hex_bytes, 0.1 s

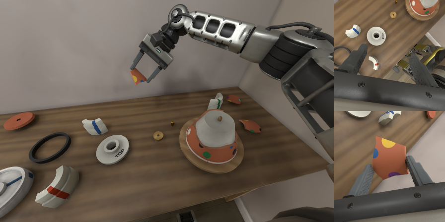R -97 202 416, -66 74 -10, -75 -64 16, 63. L -255 26 91, 38 85 38, 71 0 -71, 79. Base. Head -10 44. Camera 432, 0 70 72, 100 0 0

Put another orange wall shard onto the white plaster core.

7FA7F57EF80080080075B8067FF8048008008004767A5804785800800
